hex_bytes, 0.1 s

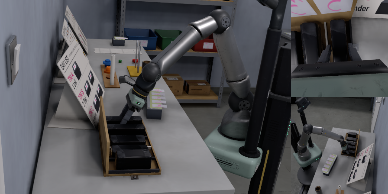R -44 631 1332, -45 89 -7, -17 0 99, 46. Base. Camera 1472, 3 37 93, 100 -8 0

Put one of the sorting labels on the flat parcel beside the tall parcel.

7FB809767800800800946800800800
